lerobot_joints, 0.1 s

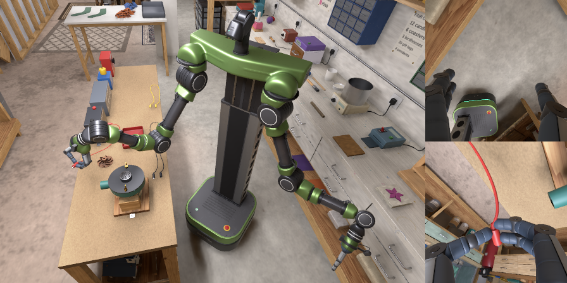R joints 16 31 105 -35 -88 -129, 656 -451 1071, 39 -15 -91, -22 94 -25, 5, tips 0 -14 126, 12 5 131, -12 12 130. L joints 84 22 78 44 -96 92, 226 739 802, 8 6 -100, 99 -15 7, 126, tips 0 75 145, 12 -74 147, -12 -74 147. Torso joints 592. Base. Camera 956 424 1972, -62 -35 -70, -54 84 5
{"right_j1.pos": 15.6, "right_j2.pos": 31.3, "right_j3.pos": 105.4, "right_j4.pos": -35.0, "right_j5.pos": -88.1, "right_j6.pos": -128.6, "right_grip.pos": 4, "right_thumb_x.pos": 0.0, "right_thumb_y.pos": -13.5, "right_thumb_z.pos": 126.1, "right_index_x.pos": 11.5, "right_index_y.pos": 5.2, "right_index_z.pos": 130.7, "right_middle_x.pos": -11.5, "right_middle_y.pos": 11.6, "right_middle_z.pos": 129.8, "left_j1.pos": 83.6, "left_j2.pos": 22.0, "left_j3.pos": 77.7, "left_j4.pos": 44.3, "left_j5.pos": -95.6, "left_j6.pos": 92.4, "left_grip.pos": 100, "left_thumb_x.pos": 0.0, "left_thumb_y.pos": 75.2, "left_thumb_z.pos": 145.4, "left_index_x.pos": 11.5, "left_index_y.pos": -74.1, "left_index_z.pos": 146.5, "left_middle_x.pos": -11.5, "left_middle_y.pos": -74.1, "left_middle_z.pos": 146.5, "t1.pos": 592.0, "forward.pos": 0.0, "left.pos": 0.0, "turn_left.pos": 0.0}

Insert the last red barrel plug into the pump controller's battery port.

{"right_j1.pos": 14.8, "right_j2.pos": 32.4, "right_j3.pos": 109.2, "right_j4.pos": -38.3, "right_j5.pos": -92.6, "right_j6.pos": -125.6, "right_grip.pos": 0, "right_thumb_x.pos": 0.0, "right_thumb_y.pos": -4.3, "right_thumb_z.pos": 121.0, "right_index_x.pos": 11.5, "right_index_y.pos": -5.4, "right_index_z.pos": 124.0, "right_middle_x.pos": -11.5, "right_middle_y.pos": 3.6, "right_middle_z.pos": 125.4, "left_j1.pos": 83.6, "left_j2.pos": 22.0, "left_j3.pos": 77.7, "left_j4.pos": 44.3, "left_j5.pos": -95.6, "left_j6.pos": 92.4, "left_grip.pos": 100, "left_thumb_x.pos": 0.0, "left_thumb_y.pos": 75.2, "left_thumb_z.pos": 145.4, "left_index_x.pos": 11.5, "left_index_y.pos": -74.1, "left_index_z.pos": 146.5, "left_middle_x.pos": -11.5, "left_middle_y.pos": -74.1, "left_middle_z.pos": 146.5, "t1.pos": 592.0, "forward.pos": 0.1, "left.pos": 0.0, "turn_left.pos": 0.0}
